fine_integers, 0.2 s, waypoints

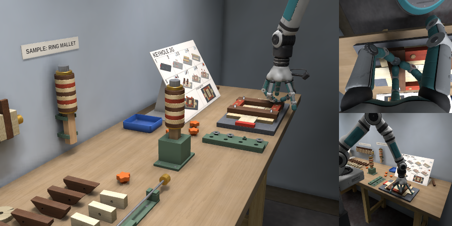R 387 -309 895, 0 0 -100, 87 49 0, 19, tips 0 -18 133, 93 -30 143, 11 14 133, -10 14 133, -101 -33 140. Base. Camera 182 1109 1309, 42 -85 -32, -90 -44 -1
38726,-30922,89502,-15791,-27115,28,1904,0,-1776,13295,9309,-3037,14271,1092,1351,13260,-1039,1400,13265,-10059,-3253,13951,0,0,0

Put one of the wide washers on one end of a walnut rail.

38707,-30921,89525,-15795,-27118,28,374,0,-1461,13093,9322,-3029,14262,896,1019,13005,-872,1177,13104,-10052,-3241,13958,-9,-23,0
